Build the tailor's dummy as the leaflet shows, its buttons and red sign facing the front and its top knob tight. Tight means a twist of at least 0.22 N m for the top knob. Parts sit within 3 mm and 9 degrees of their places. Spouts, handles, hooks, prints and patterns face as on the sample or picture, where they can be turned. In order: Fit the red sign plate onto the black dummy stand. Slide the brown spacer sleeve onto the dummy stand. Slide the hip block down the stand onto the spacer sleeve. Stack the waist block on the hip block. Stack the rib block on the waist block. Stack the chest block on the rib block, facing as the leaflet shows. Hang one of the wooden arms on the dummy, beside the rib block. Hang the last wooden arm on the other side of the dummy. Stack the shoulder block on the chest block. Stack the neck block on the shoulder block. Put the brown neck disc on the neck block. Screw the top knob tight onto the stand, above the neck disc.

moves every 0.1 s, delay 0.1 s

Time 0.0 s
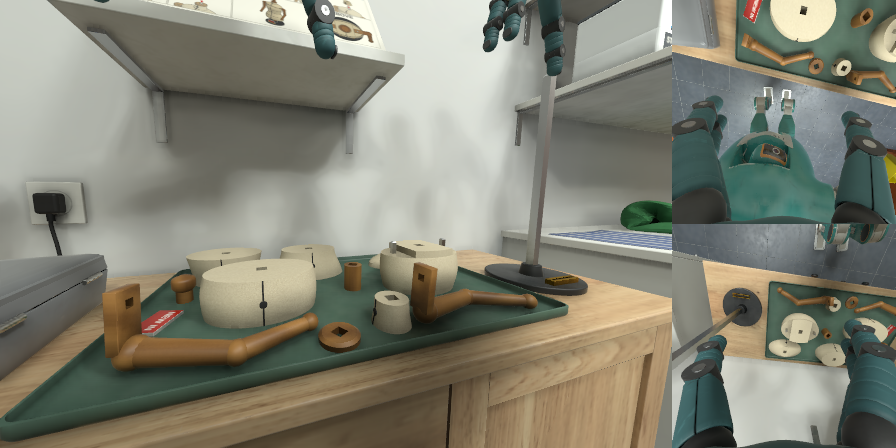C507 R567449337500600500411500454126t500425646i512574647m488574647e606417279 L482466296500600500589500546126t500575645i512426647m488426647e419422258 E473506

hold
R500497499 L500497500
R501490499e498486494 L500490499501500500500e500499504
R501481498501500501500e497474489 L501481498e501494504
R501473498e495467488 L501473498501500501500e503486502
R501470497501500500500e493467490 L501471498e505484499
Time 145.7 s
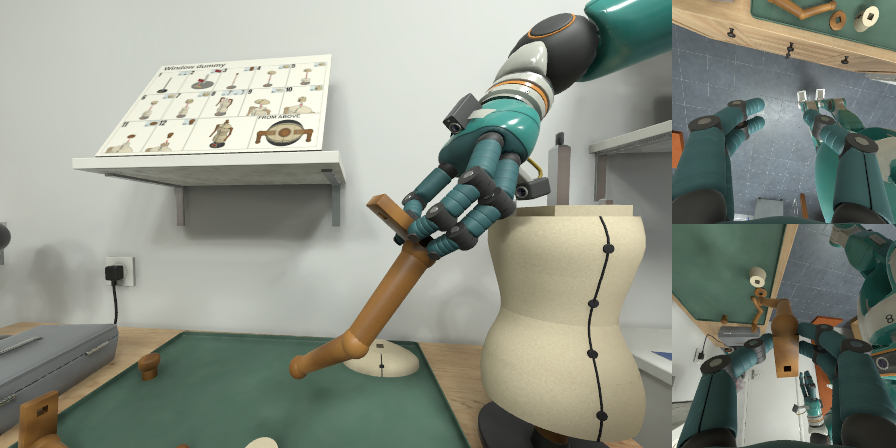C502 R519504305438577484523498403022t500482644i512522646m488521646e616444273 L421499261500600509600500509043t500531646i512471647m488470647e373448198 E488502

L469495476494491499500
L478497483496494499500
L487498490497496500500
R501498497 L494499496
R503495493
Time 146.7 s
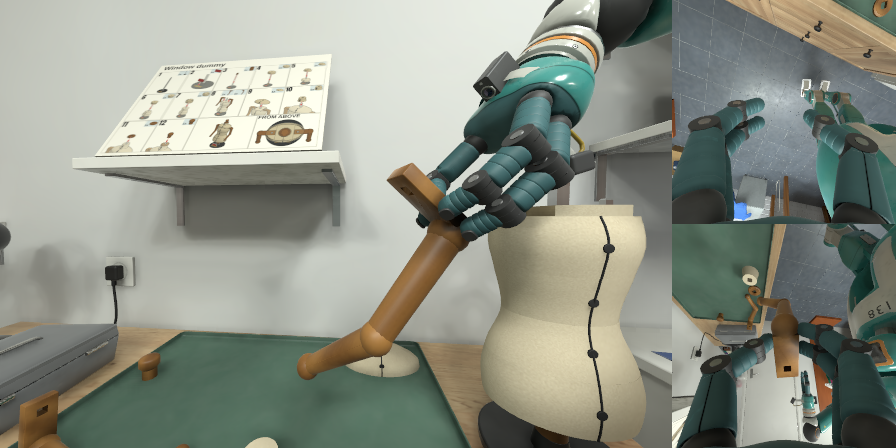C502 R524497295438577484522499403022t500482644i512522646m488521646e625444263 L406497249500600500597500525043t500531646i512471647m488470647e373452183 E488502

R511484477
R507489485
R504493491
R502497495
hold
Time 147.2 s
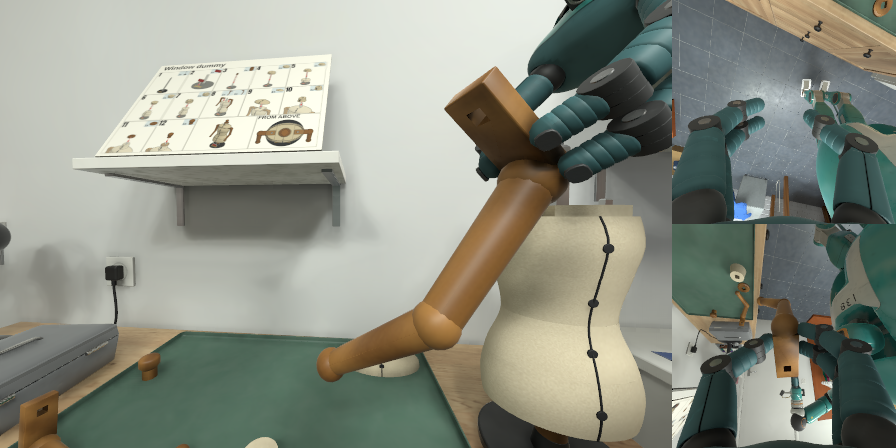C502 R528491286438577484522499403022t500482644i512522646m488521646e629446256 L406497249500600500597500525043t500531646i512471647m488470647e373452183 E488502

hold
R500500501
hold
hold
B502502499
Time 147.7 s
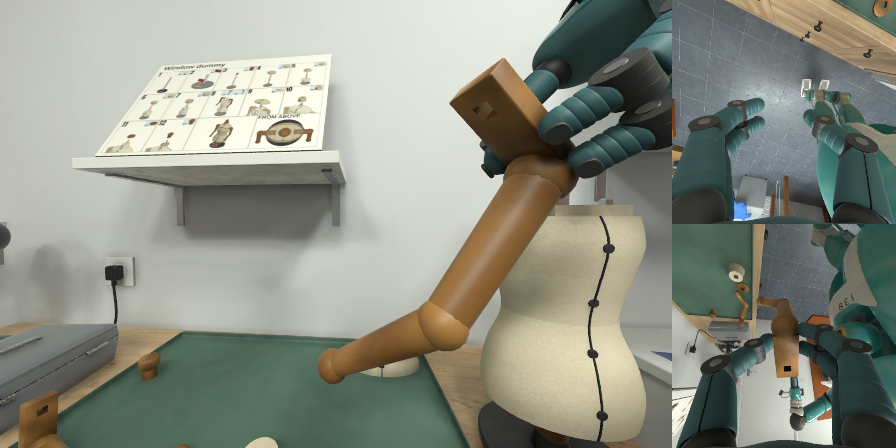C502 R528490285438577484523498403022t500482644i512522646m488521646e629446256 L406497249500600500597500525043t500531646i512471647m488470647e373452183 E488502

B507507498
Rt500527487 B514515495
B520523493
B525529492
B527531491
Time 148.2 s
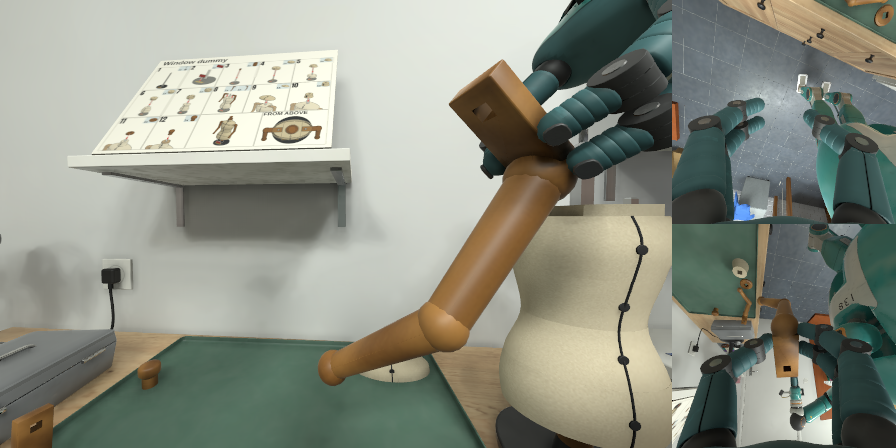C502 R528490285437576484523498403022t500482644i512522646m488521646e629446256 L406497249500600500597500525043t500531646i512471647m488470647e372452183 E488502

B528531491
B526529492
B521524493
B515517495
B508509497
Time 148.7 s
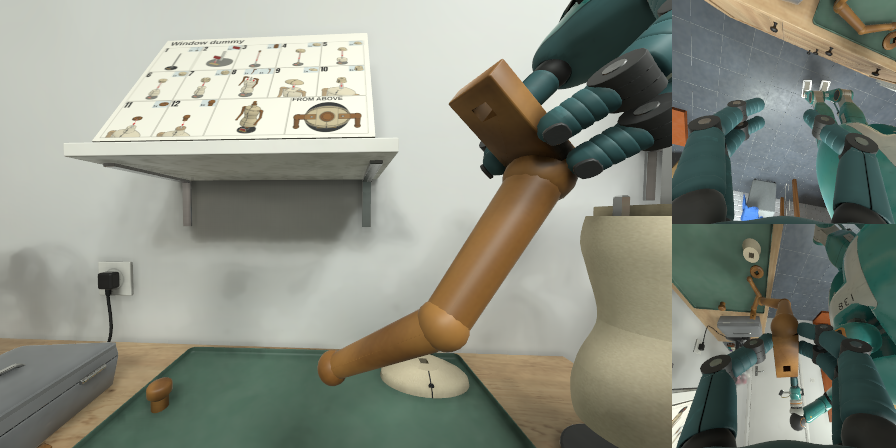C502 R528490285438577484523498403022t500482644i512521646m488521646e631446255 L406497249500600500597500525043t500531646i512471647m488470647e374452182 E488502

hold
hold
hold
hold
hold
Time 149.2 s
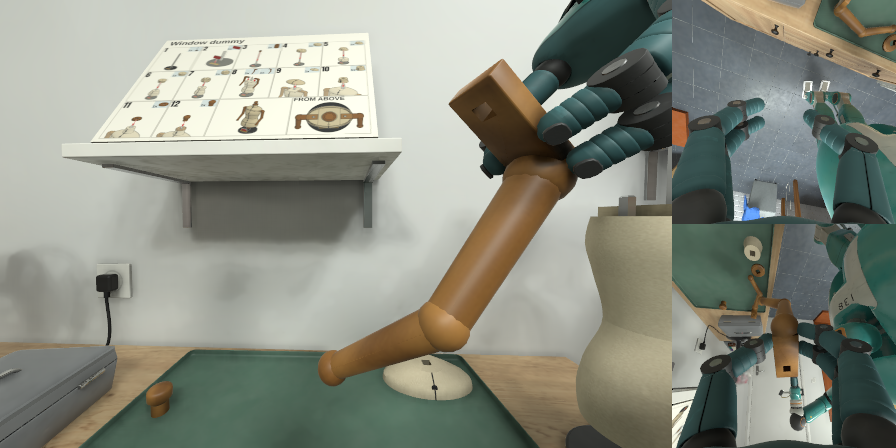C502 R528490285438576484523498403022t500482644i512521646m488521646e629446256 L406497249500600500597500525043t500531646i512471647m488470647e372452183 E488502

hold
hold
hold
R501500501500497499500
R503499503500493498500
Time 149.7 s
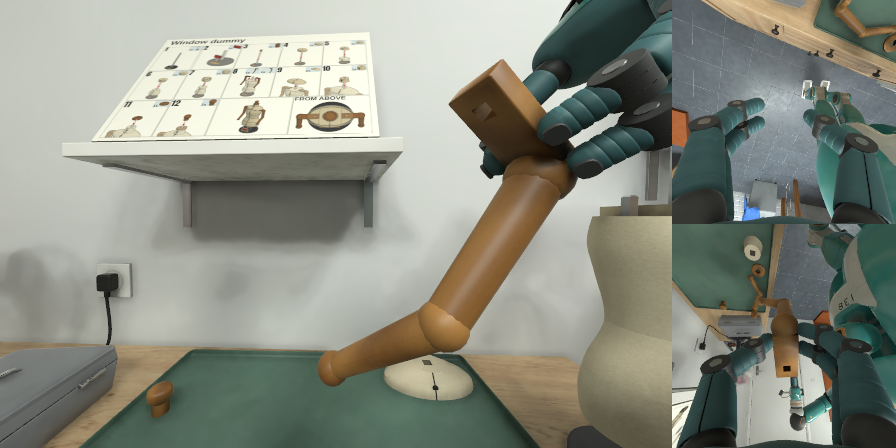C502 R529490285438577484523498403022t500482644i512521646m488521646e629446256 L406497249500600500597500525043t500531646i512471647m488470647e372452183 E488502

R506499506501486497500
R509498508502480496500
R512498510503475494500
R513498511504471494500
R513498512504469494500
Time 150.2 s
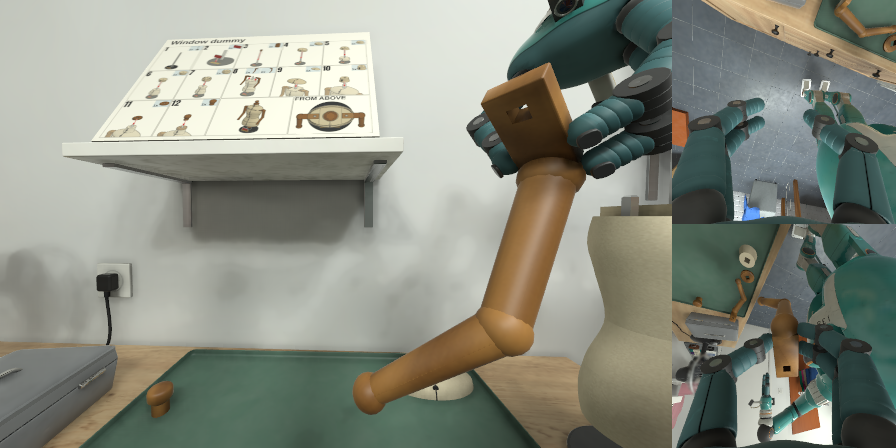C502 R534490289452582468554498416022t500482644i512521646m488521646e624443263 L406497249500600500597500525043t500531646i512471647m488470647e373452183 E488502

R513498511505468494500e476492523
R514498511506468494500e477491519
R514498511507468495500e480492515
R514498511507469496500
R514498510507469497500
